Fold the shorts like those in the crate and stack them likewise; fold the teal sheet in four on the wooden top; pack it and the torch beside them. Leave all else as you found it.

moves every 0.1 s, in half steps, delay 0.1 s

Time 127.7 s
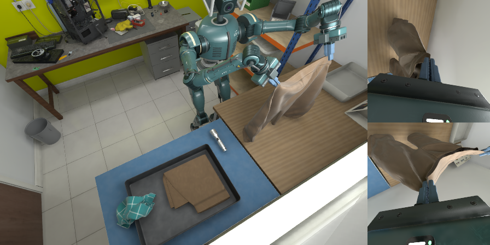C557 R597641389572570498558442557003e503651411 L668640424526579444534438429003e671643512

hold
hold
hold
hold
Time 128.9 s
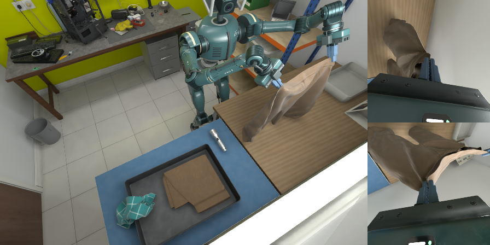C557 R601642386570571493560446559003e506650412 L672641421527578443533437429003e671643511

R531504471484506502500 L534506472493498498500
R533506470482506503500 L533506470495498497500
R533508470485506504500 L533506470495500497500
R533506470485506504500 L536506472495500497500
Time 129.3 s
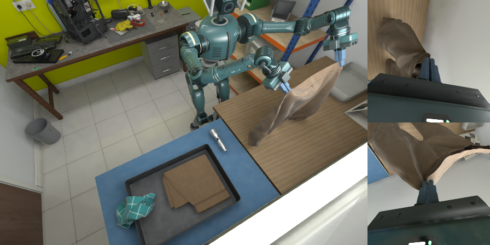C557 R608643380568571482564454562003e512648413 L679643414528575440532434432003e671645509

R531504471484508502500 L536506472495500497500
R531506471482508503500 L534508472495500497500
R531506471485506504500 L534508472493500498500
R530508473486506504500 L532508473
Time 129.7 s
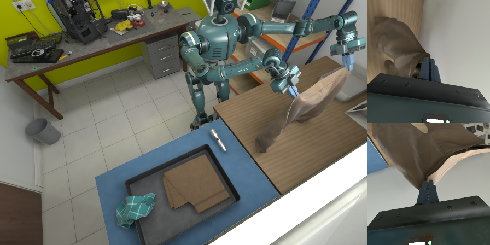C557 R615645373565570471568463563003e519646415 L687645408530573438531431434003e670646506

R519520485 L521522484
R505536495 L505536495502498499500
R499546498501500502500 L500544500
R498546501503500503500e490520494 L500544500502500501500
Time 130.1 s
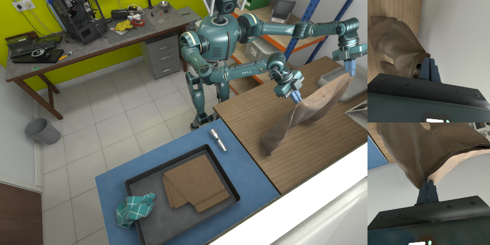C557 R618651370563570466570467563003e523647416 L690651405530572438531431435003e669648504

R499546502e488518495 L501548502505500503500e508514508
R499544502502500501500 L498542501505500503500
R500528500 L498524501
L501510502
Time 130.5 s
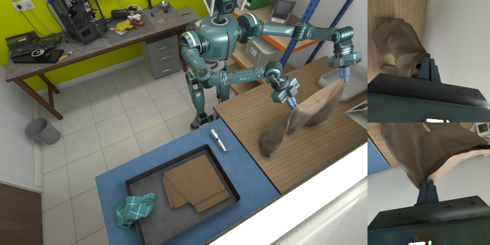C557 R618660370562571468571467562003e521652415 L690660405529574440532433433003e670652506

hold
hold
L500498500
hold
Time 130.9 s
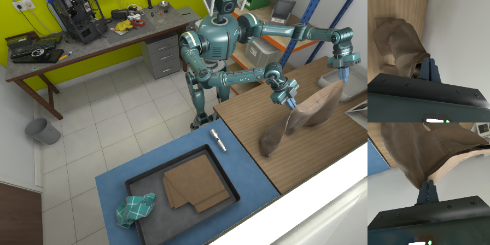C557 R618661370562571468571467562003e520653415 L690660405529574440532433433003e671652506

hold
R499498498
hold
hold
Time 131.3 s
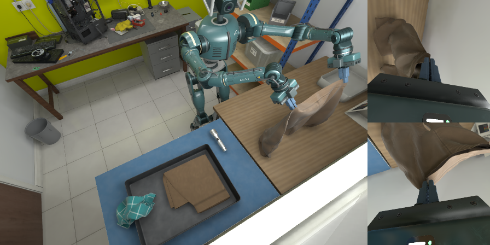C557 R618660370562571468571467562003e521653415 L690660405529574440532433433003e671652506

hold
hold
R492518517502500501500 L494518514502500501500
R484538531505500505500 L485538529505500503500
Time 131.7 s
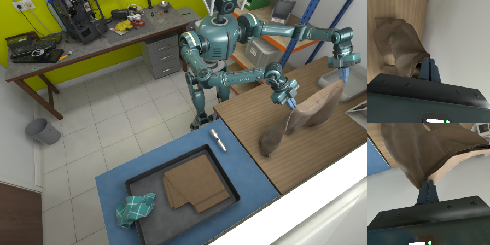C557 R618661370562571468571466562003e521653415 L690661405529575440532433433003e671652506

R481548536505502505500 L483548538505500503500
R483546536505502505500 L483544538505500503500
R483548536508500506500 L483546536507500502500
R481548536508500506500 L483546536507500504500
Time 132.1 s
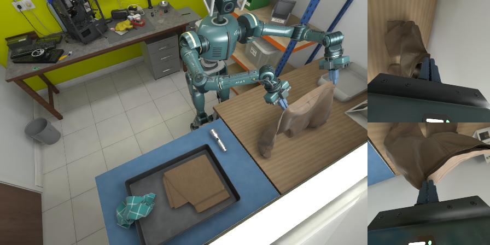C557 R615670378560575470572466560003e515658413 L686670413527577443533436430003e674657513

R481546536505500505500 L485546535507500504500
R481546536505500505500 L483546536507500502500
R483546536507500504500 L483548536507500502500
R483546536507502504500e477516498 L483546536507500502500
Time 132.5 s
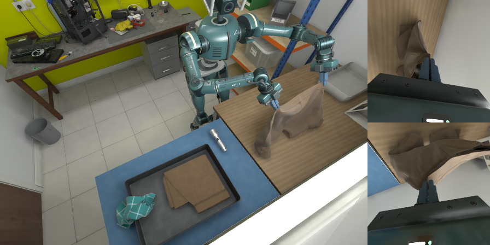C557 R611681386557578474573466559003e510664412 L683680421526580446535440427003e676661520

R483546536505502505500e481518499 L483546536507500504500
R481546536505500505500e479520500 L483546536505500505500
R481546536508500506500e482522501 L483546536505500503500e505506532
R480544534508500506500 L483546536507500502500
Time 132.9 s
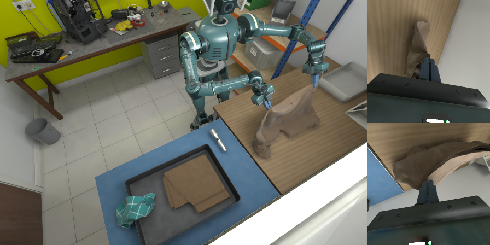C557 R607691393555581477575465557003e505669412 L679691429524583450536445425003e677664527

R483544536505502505500 L483544536507500502500
R483548536505502505500 L483546536507500504500
R483546536505500505500 L485546535507500504500
R481546536505500505500 L485546535507500502500
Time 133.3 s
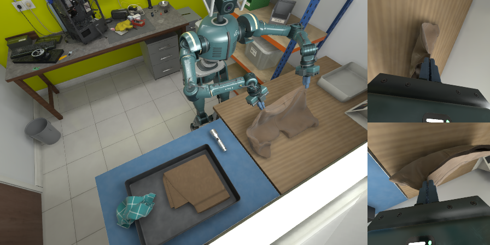C557 R603701401552584481576465554003e502674412 L675700436522586454537449422003e678666534

R481546536507502504500 L483546536505500503500
R481546536507502504500 L483546536505500503500
R481544538508500506500 L481544538507500504500
R480542541508500506500 L482544540510500506500
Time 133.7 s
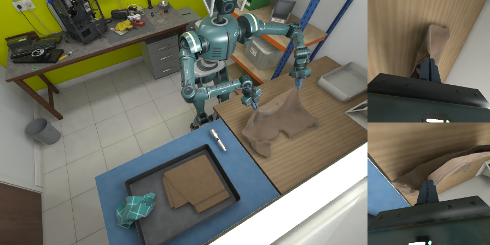C557 R599711409549586485578465552003e499679414 L672710444520588457538453421003e678667540

R478542541508500506500 L481544543512500505500
R478544541508500506500 L481542543511502503500
R480542541508500506500e489514505 L480542541509500504500
R481544543508500506500 L480544541510500506500
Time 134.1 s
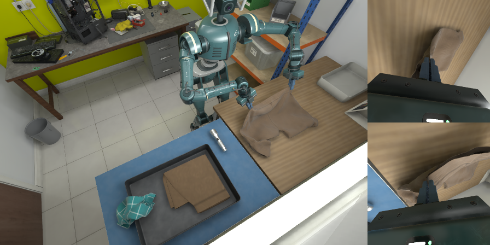C557 R595720417545589490579465550003e496684415 L668720453517592464539460417003e677668545

R479542543507502504500 L479544543510500506500
R479544543508502506500 L481544543512500505500
R478540541508500506500 L480542541512500505500
R478542541508500506500 L481542543510500506500
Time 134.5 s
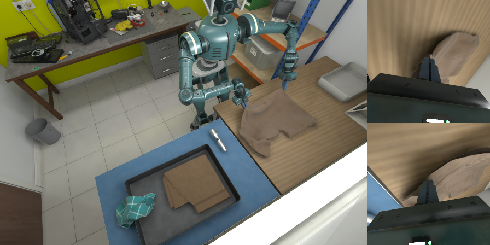C557 R591729426542591495581466548003e494688417 L663729462514595471541468414003e677669549

R479542543507500504500 L481542543510500506500
R481542543507500504500 L481544543509500504500
R479544543508500506500 L481544543511500503500
R478542541508502506500 L480542541510500506500
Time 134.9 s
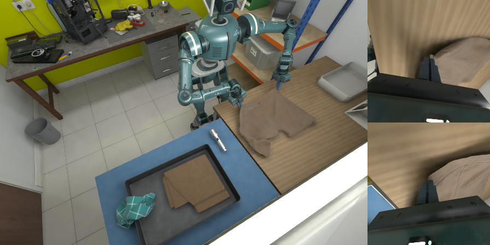C557 R586738435539592500582466546003e491693419 L659738471511597478542475413003e676669553

R480532541507502504500 L480534539508500506500
R481526538507500502500e491510507 L481526538507500504500
R483524538505500503500 L483522538507500502500
R483522536505500503500 L481524538507500502500
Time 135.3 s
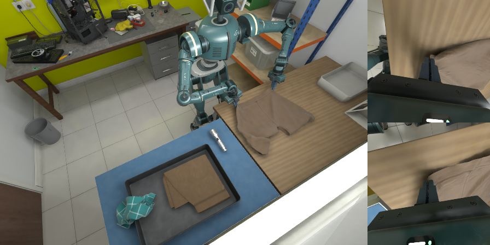C557 R582745444536593504583466544003e489697421 L655745480508598483543482411003e675669556

R481522536 L481524538507500502500
R483520536504500501500 L485522535505500503500
R490514524502500501500 L489512522
L496504507502500501500
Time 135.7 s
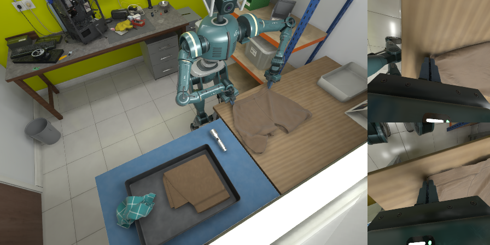C557 R578750451535593507583465543003e487700423 L651750487506599487543486411003e675669559

hold
hold
L500500500
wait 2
R496504501 L501506504
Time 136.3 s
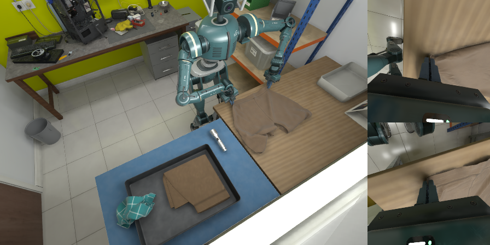C557 R578750452535594507583466543003e487701424 L651750487506599488543486411003e675669559

R492506500500500500521 L500512508500500500522
R487504497 L497510513
R484498494 L494504516
R488498495
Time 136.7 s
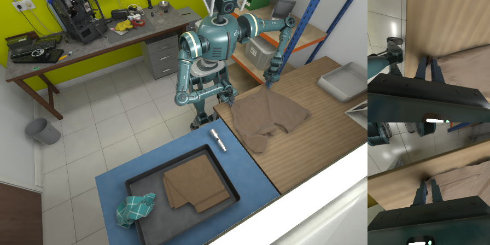C557 R576751451535594507583466543019e486701424 L651752489506599488543486411019e674669560

R496498499 L499500504
L500500500
hold
hold
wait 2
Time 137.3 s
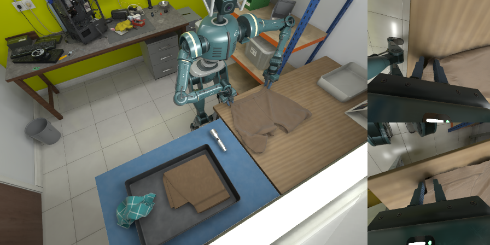C557 R575751451535594507583466543024e484700424 L650752490506599488543486411025e674668561

hold
L502500499
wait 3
R495476497500500500510 L501472502500500500510
R488450495500500500520 L499446504500500500520
R484438494 L500434506
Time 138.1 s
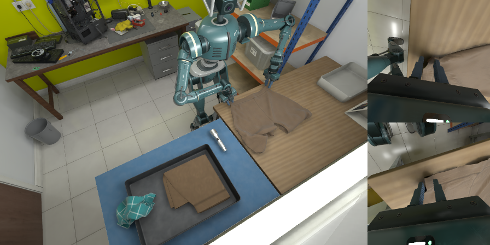C557 R575747451535593507583466543029e484700424 L651748490506599487543486411031e674667562

R486442494501500502517 L499436502500498500514
R488452485499498502500 L495436489501486502500
R485464477495494505505 L491438475499474504506
R484470473493492506500e494466485 L489440466499466504500
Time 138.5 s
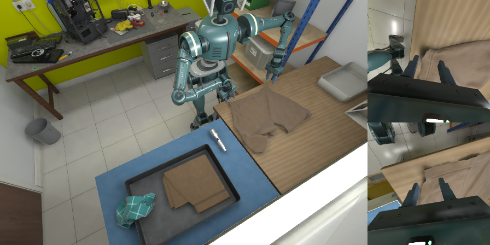C557 R571736448534594507583467544054e482694421 L650734489506599488549486414054e673663565

R487468475495492505506 L487440466499464504505
R486468473495494505500 L487440466499466504500
R486470473493494506505 L487440466499466504506e513498455
R486470473493492506500 L489440466499466504500e510500452
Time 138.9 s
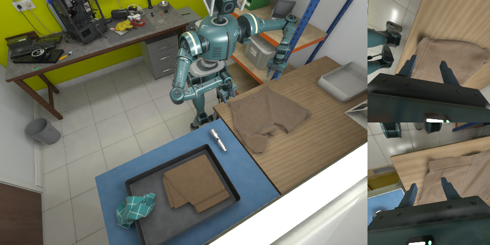C557 R568729443529596504582473550065e481687418 L647721482506599488570488429065e675665558

R486468473493492504506 L489438466499464504505e509502448
R486468473493494504500 L487442468499464504500e509498450
R485470475495494505505 L489440466499466504506e506494445
R486468473495492505500 L489438466499466504500
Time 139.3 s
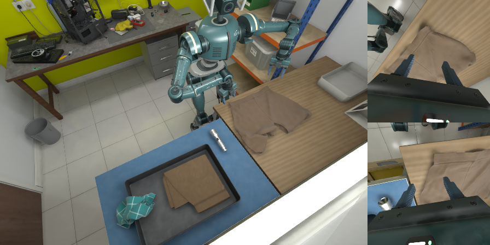C557 R565722437526597501580478556076e479682417 L645708475506599489586489450076e677664547

R488468472493492506506 L487442468499466504505
R486470473493494506500 L487440466497466505500
R486468473493494506505 L489438466497466505506
R484468473495492505500 L487440466499466504500e497474445
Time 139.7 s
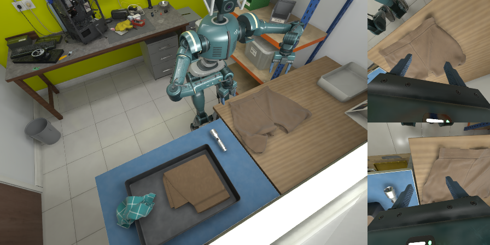C557 R562715431522598498578484561087e478676416 L642695467505599489596492474087e678663535

R486468473495492504506e493490498 L487440466499466504505e495458452
R486468473493494504500e495480497 L487438466499466504500e493448458
R486468473493494506505 L487438466499466504506e490442463
R487468475493492506500 L487440466499464504500e488436470
